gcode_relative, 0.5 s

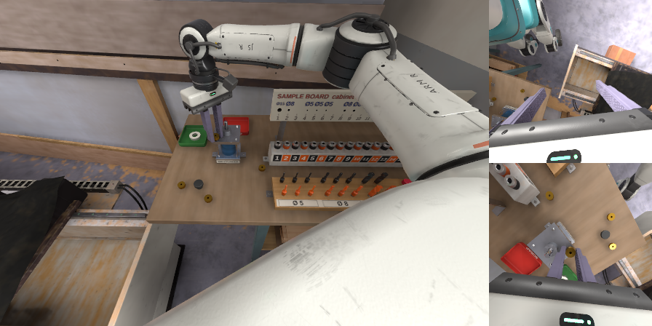R 555 -133 134, 0 0 -100, -29 96 0, 24. L 319 305 344, 0 0 -100, 0 100 0, 128. Base. Head -26 50. Camera 140 -34 490, 57 -29 -77, -45 -90 0

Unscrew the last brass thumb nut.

T1 G91 G1 X0.0 Y0.0 Z0.0 A0.0 B0.0 C0.1 S39.4
